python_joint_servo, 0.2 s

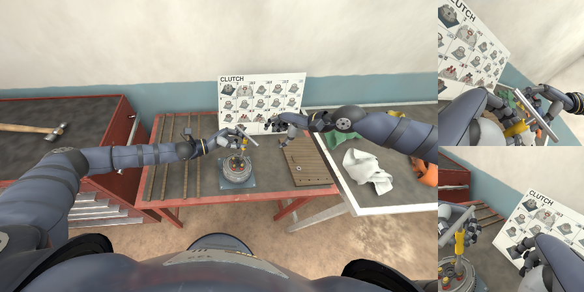R joints 84 65 -100 112 92 -29 14, 505 -165 1015, -8 36 -93, 83 54 14, 47, tips 15 4 123, 15 90 124, 6 44 74, -10 41 66, -22 39 60. L joints 53 39 -91 98 44 19 102, 469 -56 1012, -28 -96 0, -96 28 0, 10, tips 15 -34 124, 24 -59 125, 6 -59 125, -10 -41 57, -21 -41 52. Torso joints 770. Base. Camera 123 6 1471, 58 5 -82, 8 -100 0
right.servo_j([1.466, 1.129, -1.741, 1.951, 1.610, -0.502, 0.238])
right.gripper.move(0.047)
right.move_thumb(0.015, 0.004, 0.123)
right.move_index(0.015, 0.090, 0.124)
right.move_middle(0.006, 0.044, 0.074)
right.move_ring(-0.010, 0.041, 0.066)
right.move_little(-0.022, 0.039, 0.060)
left.servo_j([0.927, 0.677, -1.588, 1.708, 0.760, 0.336, 1.787])
left.gripper.move(0.010)
left.move_thumb(0.015, -0.034, 0.124)
left.move_index(0.024, -0.059, 0.125)
left.move_middle(0.006, -0.059, 0.125)
left.move_ring(-0.010, -0.041, 0.057)
left.move_little(-0.021, -0.041, 0.052)
torso.move(0.770)
base.move(0.000, 0.000, 0.000)

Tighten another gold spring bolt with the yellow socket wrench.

right.servo_j([1.465, 1.129, -1.741, 1.951, 1.611, -0.502, 0.237])
right.move_thumb(0.016, 0.004, 0.123)
right.move_middle(0.006, 0.043, 0.074)
right.move_ring(-0.010, 0.041, 0.067)
right.move_little(-0.021, 0.039, 0.060)
left.servo_j([0.985, 0.679, -1.668, 1.723, 0.722, 0.379, 1.844])
left.gripper.move(0.000)
left.move_thumb(0.017, -0.053, 0.117)
left.move_index(0.022, -0.050, 0.122)
left.move_middle(0.006, -0.050, 0.121)
left.move_little(-0.021, -0.042, 0.051)
